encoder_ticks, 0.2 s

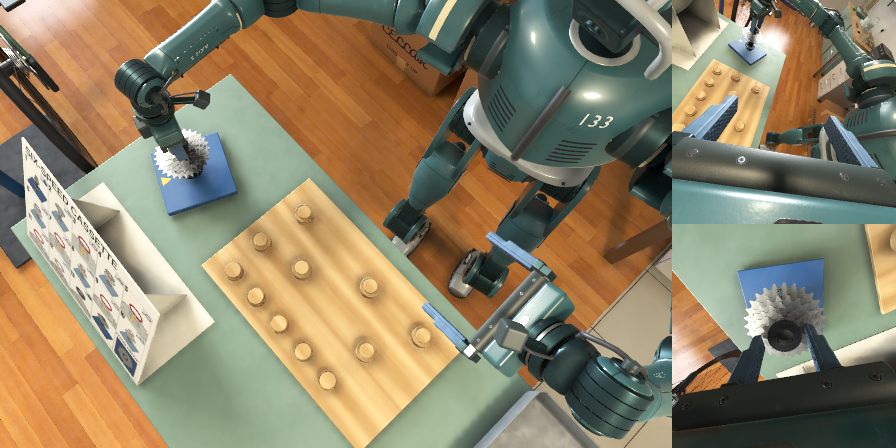R joints 73 71 -69 68 -97 93 -158, 462 -558 155, -1 -1 -100, 44 90 -1, 52. L joints 84 28 -45 84 -56 91 -20, 443 33 449, -26 -81 -53, -95 11 30, 110. Torso joints 427. Base. Camera 665 -16 1084, -27 -18 -95, -61 80 2
2876,2853,1263,2820,940,3101,254,52,3001,2365,1537,3001,1409,3081,1821,110,427,0,0,2048

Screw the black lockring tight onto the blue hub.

2876,2852,1263,2818,941,3103,222,52,3001,2365,1537,3001,1409,3080,1821,110,427,0,0,2048
